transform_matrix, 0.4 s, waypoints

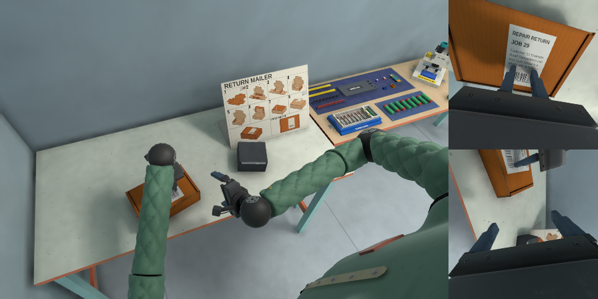R 574 -18 165, 82 2 -57, 57 1 82, 110. L 709 115 85, 0 0 -100, 3 -100 0, 30. Base. Camera 175 268 1007, 50 -37 -78, -55 -83 4
right matrix: -0.019 0.574 0.819 0.574 1.000 0.009 0.017 -0.018 0.003 0.819 -0.574 0.165; gripper: 0.110
left matrix: 1.000 0.025 0.000 0.709 0.025 -1.000 0.001 0.115 0.000 -0.001 -1.000 0.085; gripper: 0.030
base: 0.000 0.000 0.000

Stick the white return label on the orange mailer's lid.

right matrix: -0.019 0.573 0.819 0.573 1.000 0.008 0.017 -0.018 0.003 0.820 -0.573 0.166
left matrix: 1.000 0.026 -0.001 0.684 0.026 -1.000 -0.001 0.115 -0.001 0.001 -1.000 0.081
